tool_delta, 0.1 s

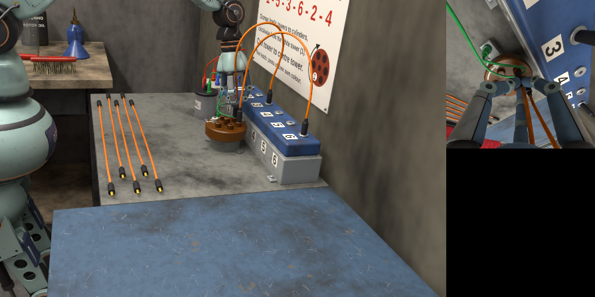R 73 422 1231, 17 97 -16, 70 -23 -68, 5, tips 0 -8 145, 9 6 146, -10 7 146. Base. Camera 552, 4 42 91, 100 -8 0

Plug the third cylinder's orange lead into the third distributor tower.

R499498513500499500495t500503499i493496497m507494496 B500500500
